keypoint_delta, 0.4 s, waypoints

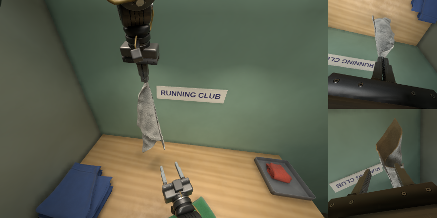R 25 526 297, -29 0 96, -96 0 -29, 60. L -72 158 436, 0 95 30, -99 -4 15, 4. Base. Head 0 34. Camera 1659, 0 57 82, 100 0 0

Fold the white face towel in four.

R492492499509500499507500505 L501499499494500500503499503 B500500499
